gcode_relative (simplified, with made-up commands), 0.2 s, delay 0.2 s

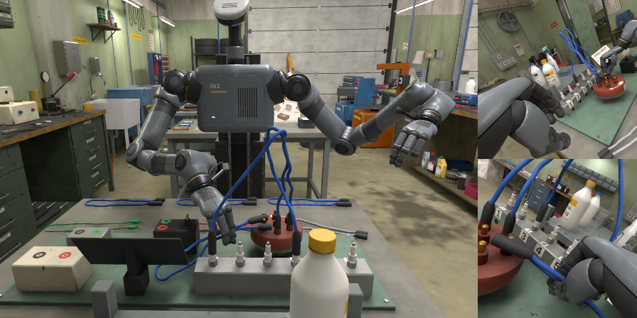R 604 26 75, 14 29 -95, 88 39 25, 0, tips 16 42 123, 24 49 125, 6 46 123, -14 43 57. L 422 470 221, 17 -39 -90, -82 45 -35, 24, tips 17 -27 124, 25 -67 124, 6 -67 124, -13 -40 67. Base. Camera 1281 106 473, -96 -8 -28, -8 100 -1

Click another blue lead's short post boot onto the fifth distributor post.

T1 G91 G1 X-9.9 Y-5.2 Z27.4 A-2.5 B1.2 C-0.4 S0.0
